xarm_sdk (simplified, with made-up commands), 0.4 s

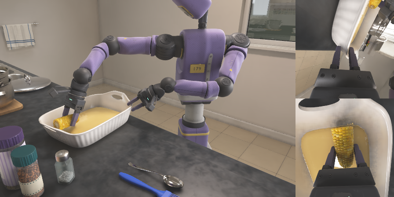R 268 -561 962, 30 -34 -89, -63 -77 9, 43. L 177 -319 975, -14 -83 -55, -8 -54 84, 20. Camera 1047 -296 1366, -92 5 -38, 5 100 -1
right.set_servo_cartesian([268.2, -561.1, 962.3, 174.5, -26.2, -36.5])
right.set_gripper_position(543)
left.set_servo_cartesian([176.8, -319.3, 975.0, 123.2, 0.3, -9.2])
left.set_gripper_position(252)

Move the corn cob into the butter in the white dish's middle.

right.set_servo_cartesian([264.9, -556.8, 969.2, 174.5, -26.1, -36.5])
right.set_gripper_position(468)
left.set_servo_cartesian([177.0, -319.7, 974.0, 123.0, 0.2, -9.3])
left.set_gripper_position(200)
